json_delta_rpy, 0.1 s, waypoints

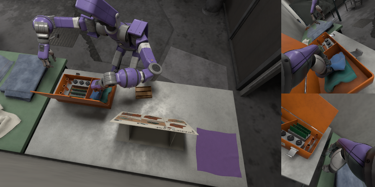R 504 -268 153, 0 0 -100, 99 17 0, 36, tips 15 21 124, 24 73 125, 6 72 125, -10 41 66. L 533 101 77, 0 -3 -100, -17 99 -3, 0, tips 14 -37 125, 23 -50 126, 6 -51 125, -10 -43 56. Base. Camera 878 532 955, -43 -17 -89, -38 92 1

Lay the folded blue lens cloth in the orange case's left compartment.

{"right": {"position": {"x": -0.2, "y": -0.1, "z": 0.2}, "rotation": {"roll": 0.0, "pitch": 0.0, "yaw": -0.2}, "thumb": {"thumb_x": -0.1, "thumb_y": -0.7, "thumb_z": 0.0}, "index": {"index_x": -0.1, "index_y": 0.4, "index_z": 0.1}, "middle": {"middle_x": -0.1, "middle_y": 0.5, "middle_z": 0.2}, "ring": {"ring_x": 0.0, "ring_y": -0.1, "ring_z": -0.1}}, "left": {"position": {"x": 0.4, "y": 4.0, "z": -3.9}, "rotation": {"roll": -0.5, "pitch": -0.2, "yaw": 0.1}, "thumb": {"thumb_x": 5.5, "thumb_y": -36.3, "thumb_z": -18.3}, "index": {"index_x": -4.9, "index_y": 17.6, "index_z": -8.3}, "middle": {"middle_x": -0.8, "middle_y": 16.3, "middle_z": -10.4}, "ring": {"ring_x": 0.0, "ring_y": 0.1, "ring_z": 0.2}}, "base": {"forward": 0.1, "left": -0.2, "turn_left": 0.0}}
